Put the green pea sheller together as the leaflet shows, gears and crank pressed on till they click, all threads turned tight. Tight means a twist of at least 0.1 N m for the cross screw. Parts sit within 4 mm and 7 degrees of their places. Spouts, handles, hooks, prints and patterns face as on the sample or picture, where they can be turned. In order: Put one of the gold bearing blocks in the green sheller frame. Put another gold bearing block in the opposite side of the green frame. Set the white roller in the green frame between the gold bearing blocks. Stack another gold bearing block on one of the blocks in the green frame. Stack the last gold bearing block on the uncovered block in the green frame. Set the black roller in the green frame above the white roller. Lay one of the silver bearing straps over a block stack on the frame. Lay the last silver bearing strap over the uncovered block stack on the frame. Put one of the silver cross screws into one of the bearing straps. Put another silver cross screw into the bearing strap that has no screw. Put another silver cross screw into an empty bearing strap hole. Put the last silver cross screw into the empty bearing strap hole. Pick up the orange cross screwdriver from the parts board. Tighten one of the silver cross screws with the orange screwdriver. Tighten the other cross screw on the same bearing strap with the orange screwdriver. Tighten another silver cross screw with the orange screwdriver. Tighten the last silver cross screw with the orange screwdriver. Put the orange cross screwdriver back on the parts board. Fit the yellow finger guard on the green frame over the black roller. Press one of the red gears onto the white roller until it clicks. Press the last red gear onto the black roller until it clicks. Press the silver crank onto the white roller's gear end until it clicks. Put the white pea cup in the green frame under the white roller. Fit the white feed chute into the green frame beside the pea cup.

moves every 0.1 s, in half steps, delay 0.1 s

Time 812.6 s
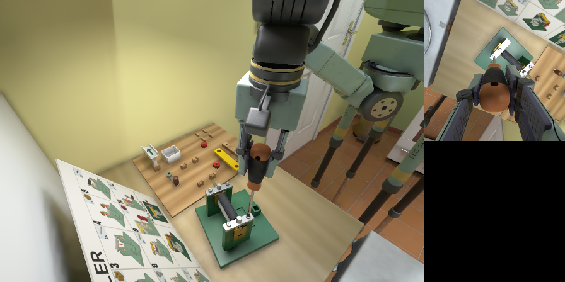C538 R519562311500600500421500561031e552530390

R500506500501614498500e497506498
R500506500501616498500
R500506500501616498500e498502499
R500506500500618500500e496506500
R498506499500616500500
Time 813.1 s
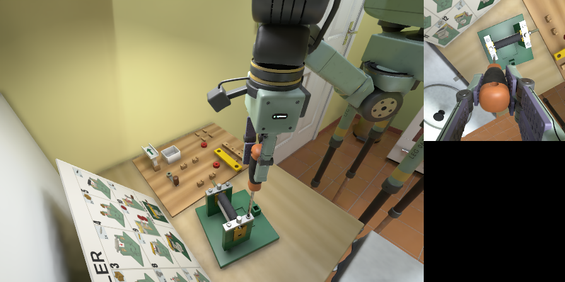C538 R519562311499600500516500599031e552530390

R498506499499618497500e497506501
R500506500500616500500
R500506500500608500500
R500506500500566500500
R498506499501524498500
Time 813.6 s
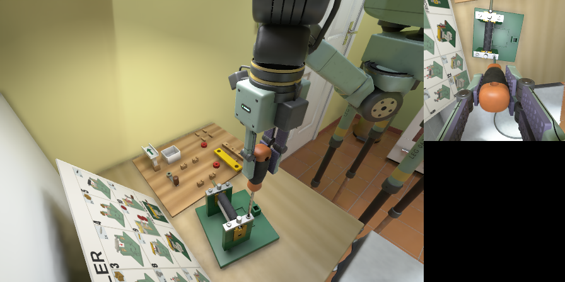C538 R519562311499600500593501538031e553528391

hold
hold
R500498500
R500492500500494500500
R500492500500456500500
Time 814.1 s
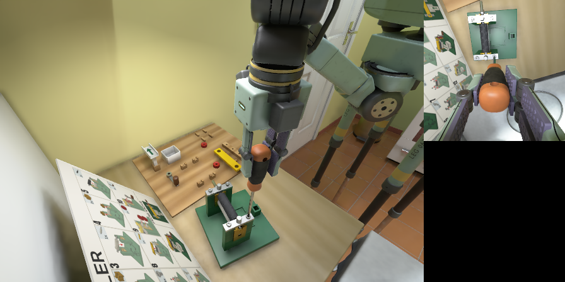C538 R519561311500600500593500536031e553528390

R501498498500416500500
R501504498500398500500
R500502500500398500500
R501500503500398500500
R502500501500394500500
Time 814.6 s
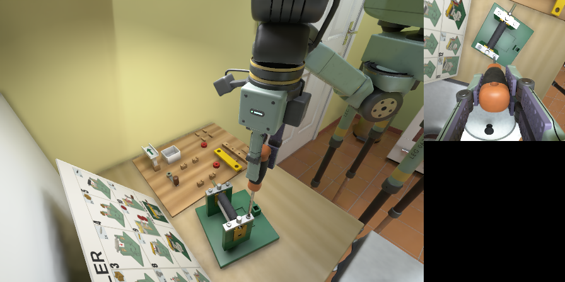C538 R519561311500600500540500592031e551532389

R500502500500392500500
R500500500500394500500
R500500500500394500500e490522494
R500500500500394500500
R500500500500396500500
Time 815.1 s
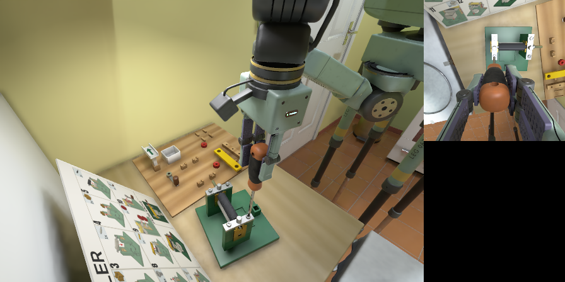C538 R519562311500600500442500582031e548538388

R500500500500398500500
R500500500500396500500
R500500500500396500500
R500500500500396500500
R500500500500404500500e498502499
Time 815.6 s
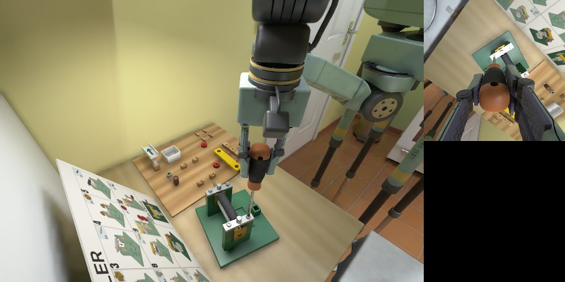C538 R519561311500600500400500496031e547541387

R500504500500440500500
R500508500
R500508500
R500506500501500498500
hold
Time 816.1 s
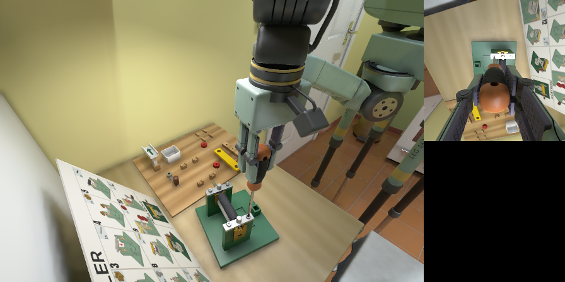C538 R519562311500600500408500460031e546541387

hold
R500508500501530498500
R500508500501560498500
R500508500501572498500
R500508500501572498500
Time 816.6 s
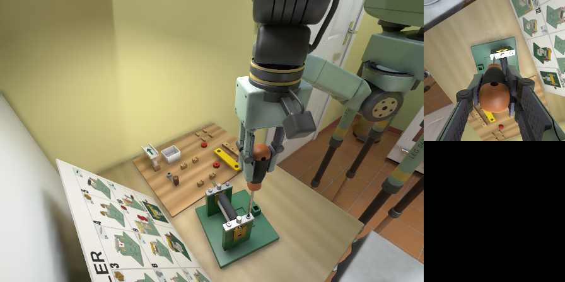C538 R519562311500600500400500501031e547540388

R500508500501572498500
R500508500501570498500
R500508500501572498500
R500508500501574498500
R500508500501572498500
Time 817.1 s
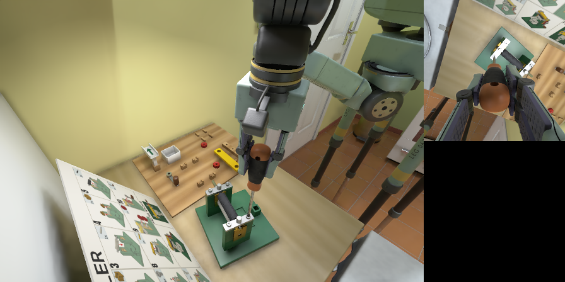C538 R519562311499600500418500557031e548537389

R500508500501572498500
R500508500501572498500
R498508499501572498500
R498508499501572498500
R500508500501570498500
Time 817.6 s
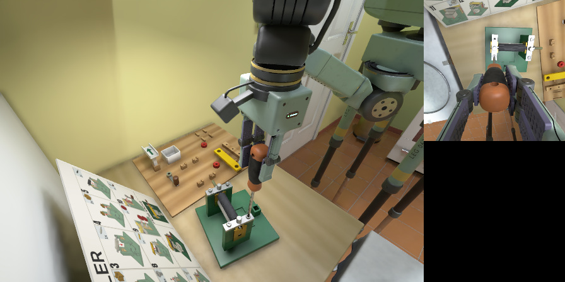C538 R519562311500600500471500596031e550534389

R500500500500472500500
hold
hold
hold
hold
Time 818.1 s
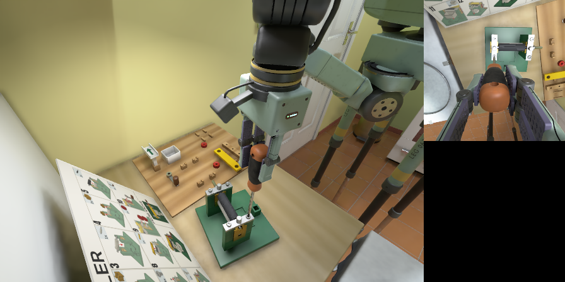C538 R519562311500600500459500591031e550534389

R498480499500498500500
R498462499500490500500
R495460497499458502500
R489480496500424500500
R482496494500408500500
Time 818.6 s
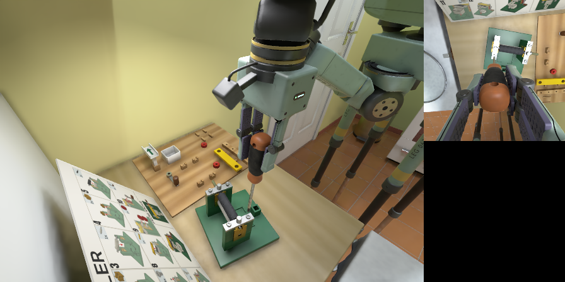C538 R517555310500600500433500574031e551533385

R482500494500402500500
R485498494500400500500
R484500493500400500500
R484500493500400500500e504500481
R484500493499396502500e505496484
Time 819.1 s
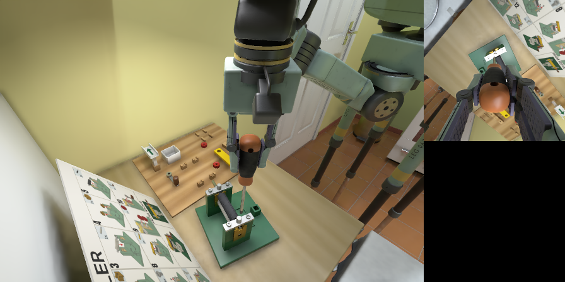C538 R512555308501600500402501479031e551535380

R484498493499400502500e505496484
R484500493500398500500e506498482
R485500494500404500500e506498482
R485500494499410502500e506500482
R489502496499432502500e503502488
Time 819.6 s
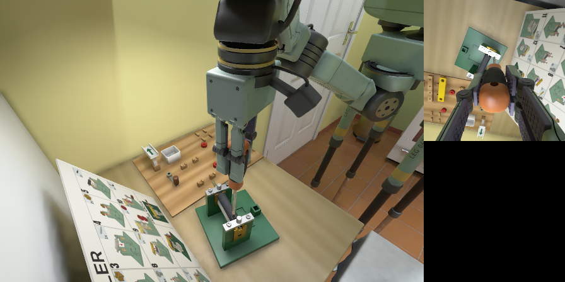C538 R508555307500600500450500413031e552535375

R493506496500454500500
R497504498502476501500
hold
hold
hold
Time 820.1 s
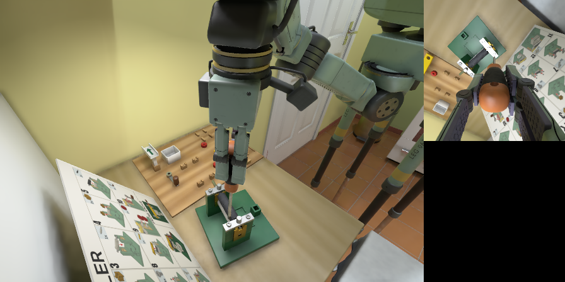C538 R507556306500600500470500405031e552535373

R500510500498500499500
R500518500
R499518502
R500512500
R501510498
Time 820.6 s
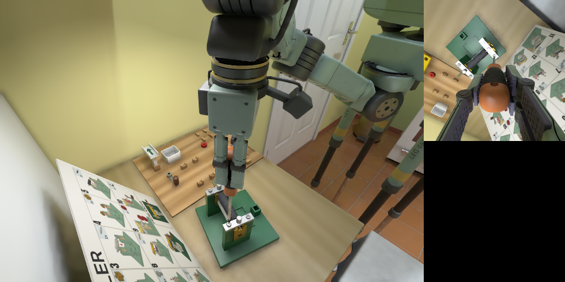C538 R507560306500600499470500405031e551537376

R500510500500508500500
R500506500500548500500
R500502500500590500500
R500502500500610500500
R500502500500614500500
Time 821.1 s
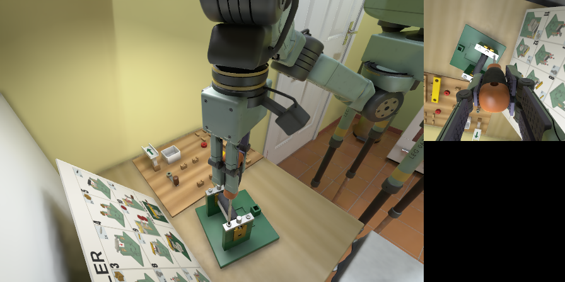C538 R507561306500600500424500436031e551536377

R500502500500616500500
R501502498500616500500
R501502498500616500500
R500502500500614500500
R500502500500612500500
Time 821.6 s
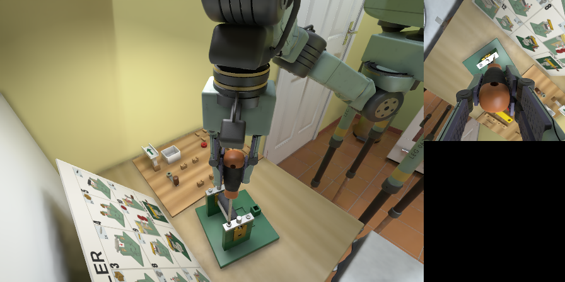C538 R507561306500600500408500540031e552534377

R500502500500612500500
R500502500500616500500
R498502499500616500500
R498502499501616498500
R498502499500614500500
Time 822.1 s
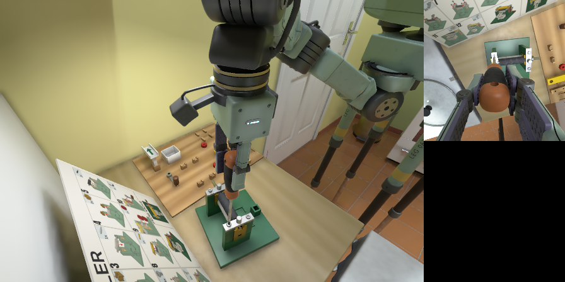C538 R507561306500600500492500600031e553532377

R500502500500614500500
R500502500500616500500
R500502500500616500500
R500502500500616500500
R498502499500616500500e500500500
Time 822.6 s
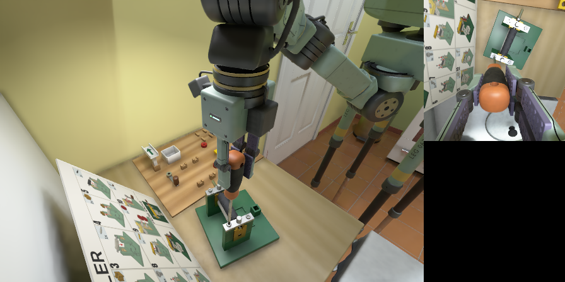C538 R508561306500600499590500543031e555529378

R498502499501606498500
R498502499500564500500
R500502500500522500500
hold
hold
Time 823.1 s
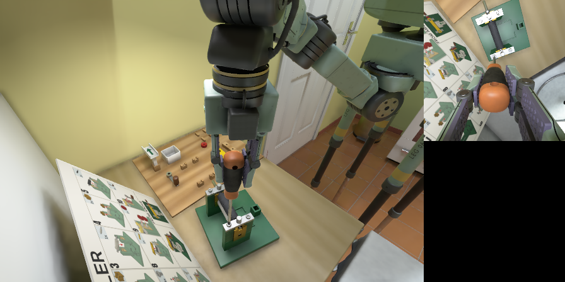C538 R507561306500600500600500505031e555529378

R500496500
R501490498500492500500
R501490498500452500500
R500496500499408502500
R500502500499388502500
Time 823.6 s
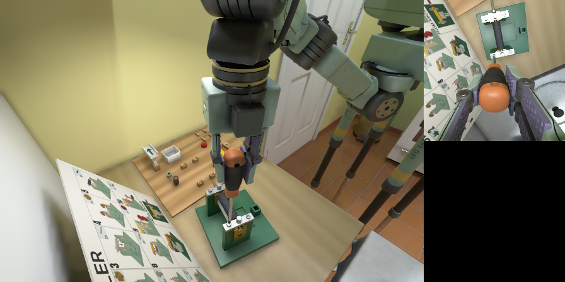C538 R507560306500600499591500540031e555529377

R500502500500390500500
R502500501500388500500
R502500501500386500500
R500502500500386500500
R500502500499386502500
